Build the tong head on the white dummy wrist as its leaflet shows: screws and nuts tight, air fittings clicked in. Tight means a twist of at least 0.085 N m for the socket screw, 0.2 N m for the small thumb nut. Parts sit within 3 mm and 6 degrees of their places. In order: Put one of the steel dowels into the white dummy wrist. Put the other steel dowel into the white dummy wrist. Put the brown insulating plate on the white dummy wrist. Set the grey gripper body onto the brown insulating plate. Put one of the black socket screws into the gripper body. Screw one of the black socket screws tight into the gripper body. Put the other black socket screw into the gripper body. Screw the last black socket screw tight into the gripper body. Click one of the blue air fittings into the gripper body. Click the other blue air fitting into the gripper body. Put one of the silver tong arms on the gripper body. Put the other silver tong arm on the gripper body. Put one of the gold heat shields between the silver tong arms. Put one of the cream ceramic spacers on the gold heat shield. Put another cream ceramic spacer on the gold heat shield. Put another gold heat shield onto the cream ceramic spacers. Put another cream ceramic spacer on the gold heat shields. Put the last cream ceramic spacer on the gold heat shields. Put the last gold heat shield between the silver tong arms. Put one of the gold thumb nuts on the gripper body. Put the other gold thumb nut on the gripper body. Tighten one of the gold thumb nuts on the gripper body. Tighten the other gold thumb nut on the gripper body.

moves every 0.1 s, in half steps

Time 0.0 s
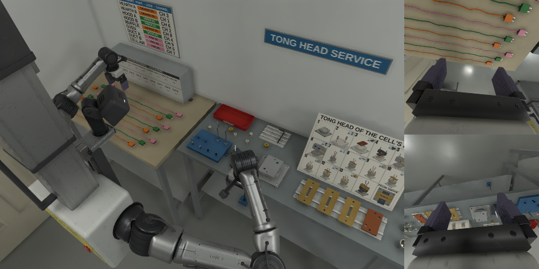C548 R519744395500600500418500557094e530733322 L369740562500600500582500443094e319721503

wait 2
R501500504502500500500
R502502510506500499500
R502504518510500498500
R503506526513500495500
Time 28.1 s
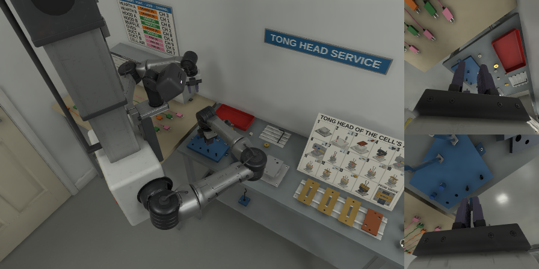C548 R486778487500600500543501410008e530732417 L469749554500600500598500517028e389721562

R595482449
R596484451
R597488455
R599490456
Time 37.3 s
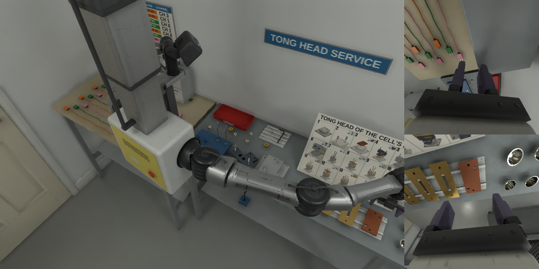C548 R653769386500600500582500442078e572721373 L438749593500600500587500550028e360720574

hold
hold
hold
hold
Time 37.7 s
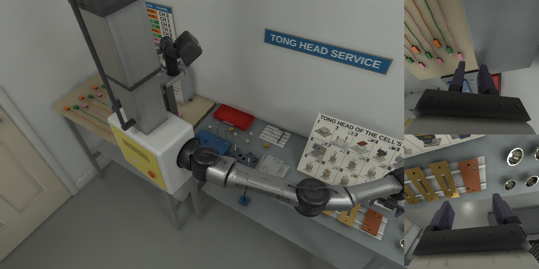C548 R653769386500600500582500442078e572721373 L438749592500600500587500550028e360720574

R500518500e500514500 Le502508502
R500540502
R500568502
R500580502
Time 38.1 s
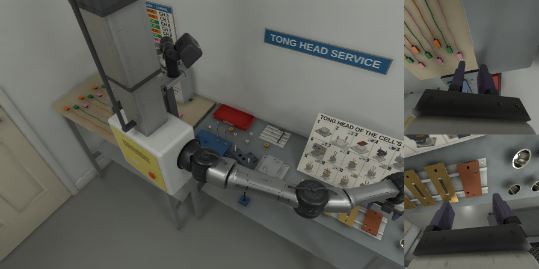C548 R653776386500600500582500442078e572725374 L438749592500600500587500550028e360721574

R502588502
R500580502
R500562502
R500542500
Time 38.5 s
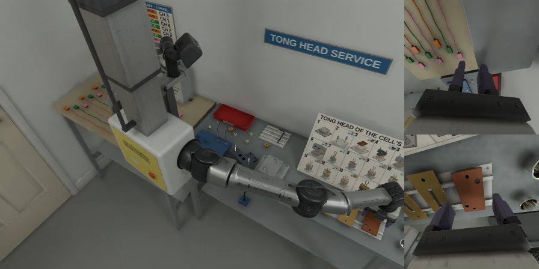C548 R653794387500600500582500442078e574731378 L438749593500600500587500550028e360721574

R502522500500498500500
hold
hold
R500498500
hold
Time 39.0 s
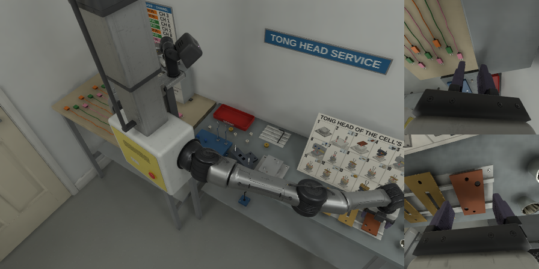C548 R653795387500600500582500443078e574732379 L438749592500600500587500550028e360721574

hold
R498508500
R498518502
R498530502
R500534502
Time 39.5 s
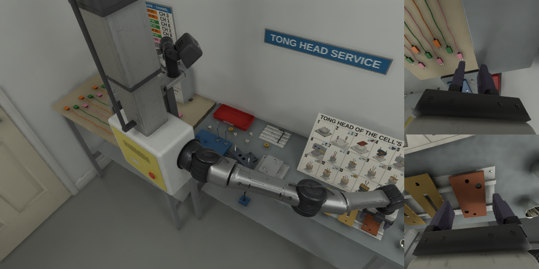C548 R653798387500600500582500443078e574733380 L438749592500600500587500550028e360721574

R500526500
hold
hold
R500498500500500498460
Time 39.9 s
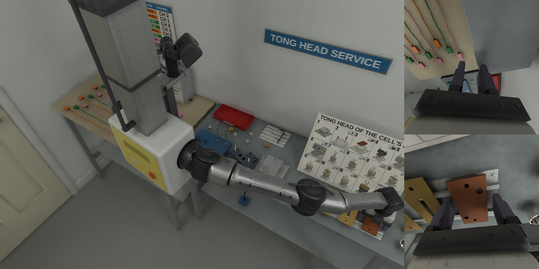C548 R653802387500600500582500443078e574735381 L438749593500600500587500550028e360721574

R500500500500500498460
R500500500500500500460
hold
R500500500500500500460
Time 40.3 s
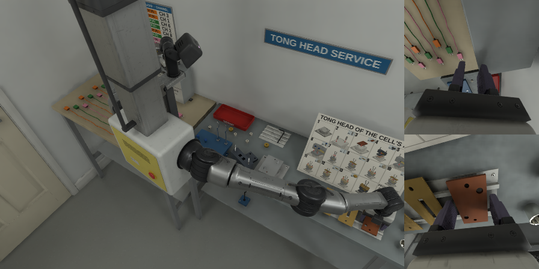C548 R653802387500600500582500443063e574735381 L438749593500600500587500550028e360721574

R500500498500502500460
R500500498498502500490
R500500500500500500490
R500498502500498500490
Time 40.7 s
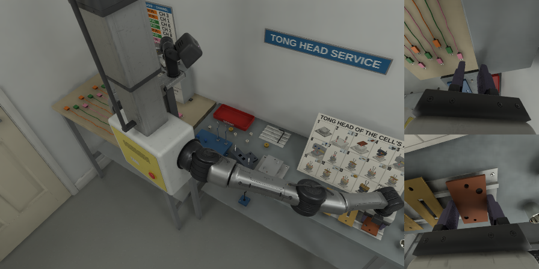C548 R653802387500600500582500442057e574735381 L438749592500600500587500550028e360721574

R500482500
R497464503
R489460506
R484468514
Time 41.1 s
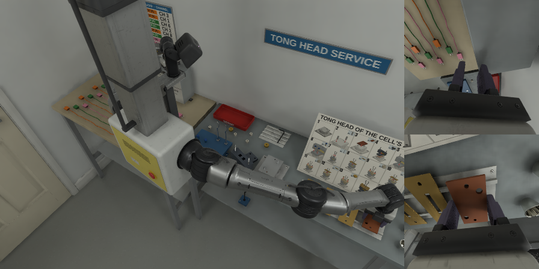C548 R652796388500600500582500443057e573732377 L438749593500600500587500550028e360721574

R486484511
hold
hold
hold
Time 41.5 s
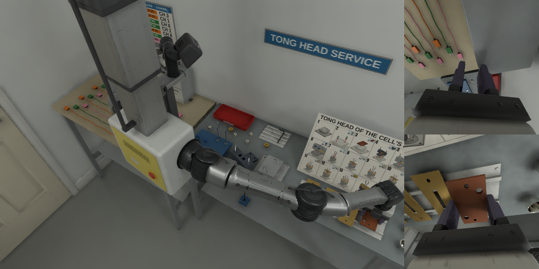C548 R650794389500600500582500443057e572730374 L438749593500600500587500550028e360721574

hold
hold
R483488514
R463478528
R438472546
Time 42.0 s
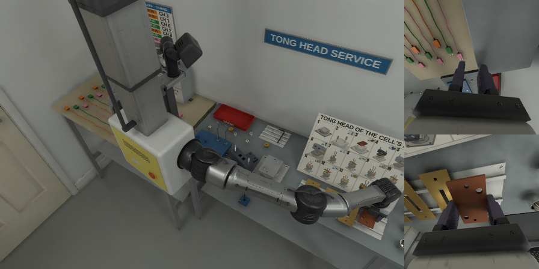C548 R647792392500600500582500443057e570728369 L438749593500600500587500550028e360721574

R421472560
R410472568
R409476571
R409480571
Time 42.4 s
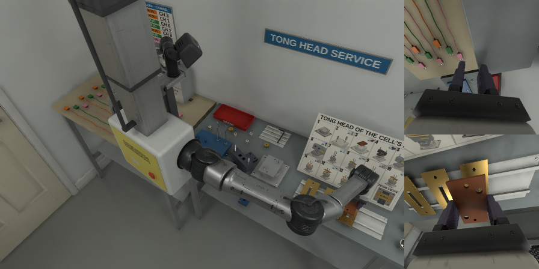C548 R630787404501600500582499443057e564724359 L438749593500600500587500550028e360721574

R407482571
R405484573
R407486571
R407488573
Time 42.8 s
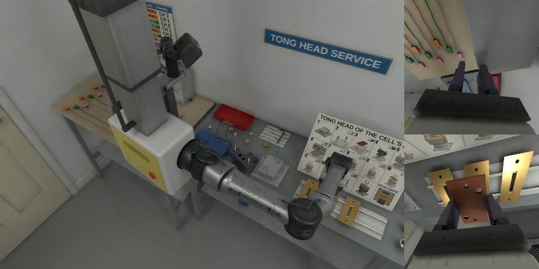C548 R613784417501600500582499443057e562722355 L438749593500600500587500550028e360721574

R407488573500502502500
R407490573
R405494573
R405496573
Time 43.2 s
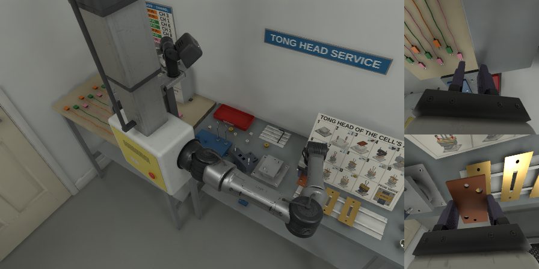C548 R592781433500600500582500442057e564723358 L438749592500600500587500550028e360721574

R407496573e527510539
R407500571e528510547
R407502573e531514559
R412512568e531518561
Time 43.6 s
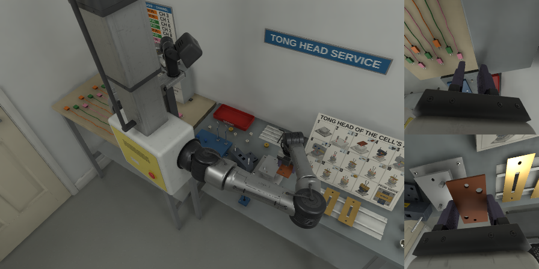C548 R573781448500600500582500442057e569726367 L438749592500600500587500550028e360721574

R419518560
R442524543
R465526526
R486520511
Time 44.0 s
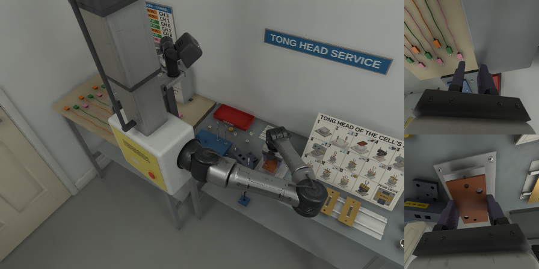C548 R561785457500600500582500442057e574730378 L438749593500600500587500550028e360721574

R497508503
hold
hold
R500504502
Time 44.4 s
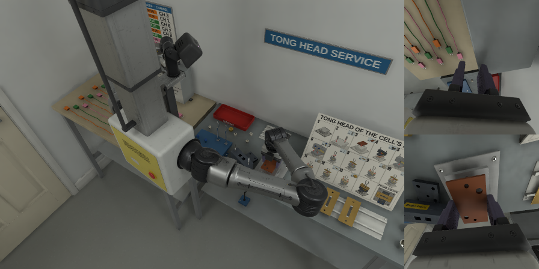C548 R560787458500600500582500442057e574730378 L438749593500600500587500550028e360721574

R500512502
R500522502
R500526500
R500524498500498498500
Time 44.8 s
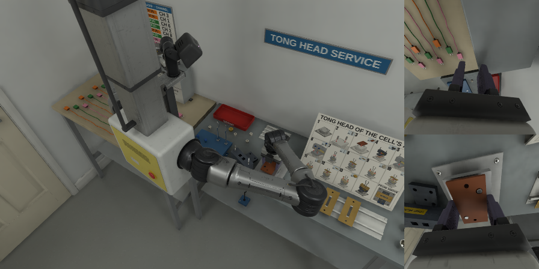C548 R560791458500600500582500442057e574731379 L438749593500600500587500550028e360721574

R500520500
R500512500
hold
hold
R500504498500502500514
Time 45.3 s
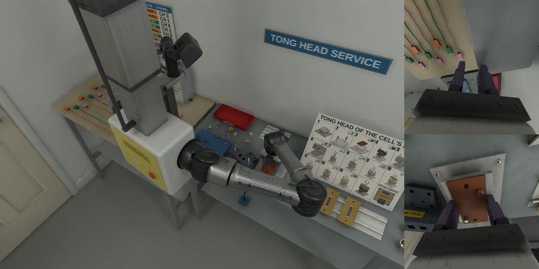C548 R560793458500600500582500443057e574732379 L438749593500600500587500550028e360721574

R500504498500502500511
hold
hold
hold
hold
